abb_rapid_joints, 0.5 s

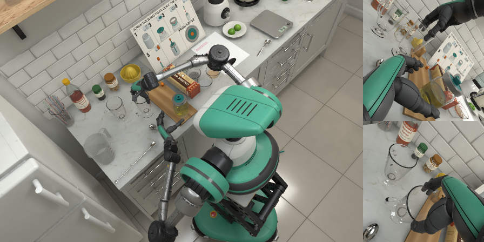R joints 112 19 -89 87 -112 82 -112, 577 20 1068, 1 0 -100, 100 2 1, 73, tips 15 5 125, 24 94 126, 6 93 125, -10 43 56, -22 42 51. L joints 17 54 -42 141 -11 -26 143, 409 -4 1007, 20 -98 -8, -98 -20 1, 96, tips 15 10 123, 21 -104 125, 4 -104 125, -13 -104 121, -28 -103 103. Torso joints 233. Base. Camera -217 461 2229, 40 -33 -85, -78 -62 -12
T_ROB_R: MoveAbsJ [111.7,19.5,-88.6,87.4,-111.9,81.9,-111.9], vmax, fine, tool0;
T_ROB_R: g_MoveTo 73.4;
T_ROB_R: Set_thumb [14.6,5.0,124.6];
T_ROB_R: Set_index [23.6,94.3,125.9];
T_ROB_R: Set_middle [6.1,92.6,125.4];
T_ROB_R: Set_ring [-10.0,43.1,55.7];
T_ROB_R: Set_little [-21.9,42.0,50.5];
T_ROB_L: MoveAbsJ [16.5,54.3,-41.5,141.1,-11.4,-26.2,143.3], vmax, fine, tool0;
T_ROB_L: g_MoveTo 96.0;
T_ROB_L: Set_thumb [15.2,10.4,123.3];
T_ROB_L: Set_index [21.0,-104.2,124.5];
T_ROB_L: Set_middle [3.6,-104.3,125.3];
T_ROB_L: Set_ring [-12.6,-104.5,121.2];
T_ROB_L: Set_little [-27.6,-103.2,102.9];
Set_torso [232.7];
Set_base [0.0,0.0,0.0];

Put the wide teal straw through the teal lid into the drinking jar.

T_ROB_R: MoveAbsJ [112.6,19.2,-88.0,86.6,-111.0,82.6,-112.6], vmax, fine, tool0;
T_ROB_R: g_MoveTo 58.7;
T_ROB_R: Set_thumb [17.0,42.1,118.3];
T_ROB_R: Set_index [22.5,78.8,127.1];
T_ROB_R: Set_middle [5.5,74.5,123.6];
T_ROB_R: Set_ring [-10.1,43.4,55.5];
T_ROB_R: Set_little [-21.4,41.6,50.6];
T_ROB_L: MoveAbsJ [16.4,54.3,-41.5,141.2,-11.5,-26.2,143.3], vmax, fine, tool0;
T_ROB_L: g_MoveTo 95.4;
T_ROB_L: Set_thumb [15.1,10.4,123.3];
T_ROB_L: Set_index [20.9,-104.4,124.4];
T_ROB_L: Set_middle [3.7,-104.3,125.3];
T_ROB_L: Set_ring [-12.6,-105.3,121.1];
T_ROB_L: Set_little [-27.9,-103.6,102.4];
Set_base [0.1,0.2,0.0];
